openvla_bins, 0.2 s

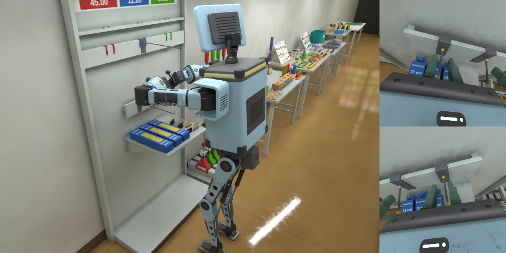R -204 -252 1969, -63 36 69, 58 -37 73, 26. L -295 -190 1855, -62 36 69, 58 -38 72, 26. Base. Camera 961, 0 -89 -46

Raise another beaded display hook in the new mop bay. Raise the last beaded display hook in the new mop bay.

122 141 141 128 128 128 61 120 141 140 128 128 128 61 128 128 128
